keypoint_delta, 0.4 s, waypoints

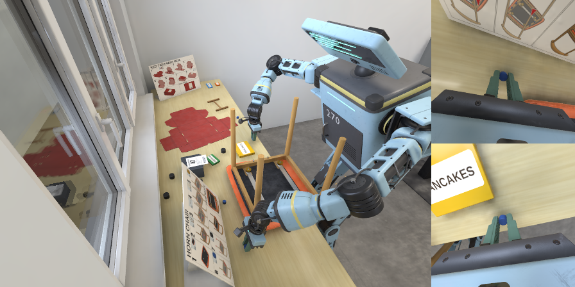R 189 919 1197, 0 100 1, -22 -1 98, 17. L 69 916 476, -27 96 -6, -23 0 97, 17. Base. Camera 945, -4 62 78, 100 6 0

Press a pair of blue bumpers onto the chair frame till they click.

R500389481498501516505501483 L499352500504500484496501517 B500500500
